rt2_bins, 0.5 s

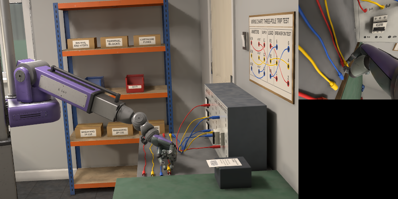R 501 -522 827, -25 -62 -74, 94 -34 -4, 0, tips 15 38 122, 16 62 122, 6 34 77, -8 30 70, -17 31 62. Base. Camera -71 -1974 1391, 32 93 -18, 94 -34 -5

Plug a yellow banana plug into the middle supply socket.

0 128 128 124 128 128 128 255 128 128 128 127 129 128 128 128 128 127 128 129 128 128 128 128 128 128
